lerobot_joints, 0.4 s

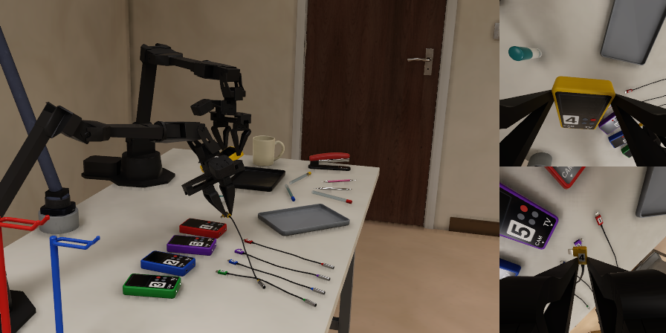R joints 52 37 62 -19 68 112, 459 -57 101, 38 0 -92, 75 58 31, 10. L joints 36 13 81 4 81 -100, 413 198 185, 4 -11 -99, 70 -71 11, 65. Camera 744 -1435 611, -16 95 -27, 98 17 2
{"right_j1.pos": 52.1, "right_j2.pos": 36.5, "right_j3.pos": 62.0, "right_j4.pos": -18.9, "right_j5.pos": 68.3, "right_j6.pos": 111.9, "right_grip.pos": 15, "left_j1.pos": 36.0, "left_j2.pos": 13.1, "left_j3.pos": 80.5, "left_j4.pos": 3.7, "left_j5.pos": 80.7, "left_j6.pos": -99.9, "left_grip.pos": 98}

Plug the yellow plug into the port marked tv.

{"right_j1.pos": 52.4, "right_j2.pos": 36.1, "right_j3.pos": 62.7, "right_j4.pos": -19.3, "right_j5.pos": 67.6, "right_j6.pos": 112.3, "right_grip.pos": 0, "left_j1.pos": 36.0, "left_j2.pos": 13.1, "left_j3.pos": 80.5, "left_j4.pos": 3.7, "left_j5.pos": 80.7, "left_j6.pos": -99.8, "left_grip.pos": 89}
